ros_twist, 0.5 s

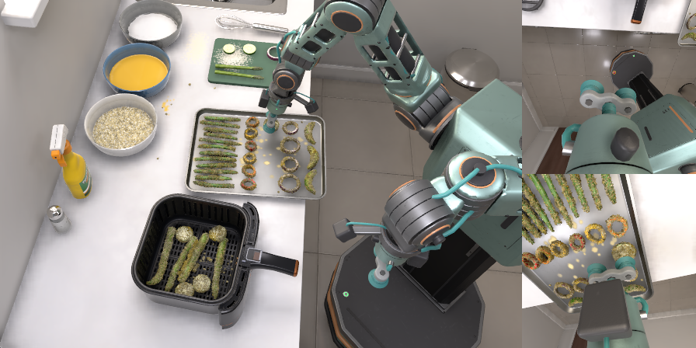R 268 -534 52, 15 -10 -98, -76 -64 -5, 0. L 498 -22 369, -1 -3 -100, -84 -54 2, 40. Camera 882 74 1138, -38 -39 -84, -76 64 5

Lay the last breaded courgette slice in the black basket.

right_twist: {linear: {x: 0.001, y: 0.001, z: -0.069}, angular: {x: 0.08, y: -0.02, z: 0.02}}
right_gripper: {position: 0.000}
left_twist: {linear: {x: 0.000, y: 0.000, z: 0.000}, angular: {x: 0.00, y: 0.00, z: 0.00}}
left_gripper: {position: 0.040}
